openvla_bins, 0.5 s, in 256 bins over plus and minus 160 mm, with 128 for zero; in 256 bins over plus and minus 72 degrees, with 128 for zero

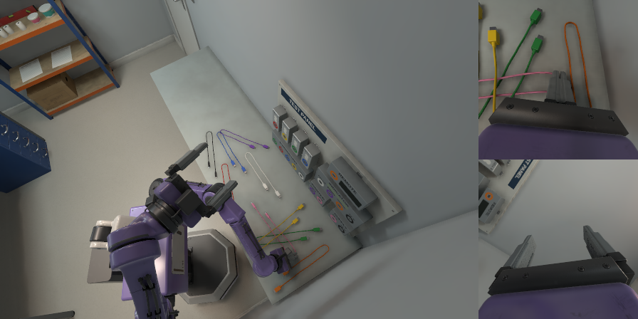R -49 17 505, 64 -65 42, -57 -76 -30, 94. L 252 443 1101, 75 7 66, 33 83 -46, 2. Base. Camera 1235, -12 -45 -89

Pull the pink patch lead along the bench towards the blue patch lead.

128 128 128 128 128 128 255 122 103 67 128 128 128 12 128 128 128
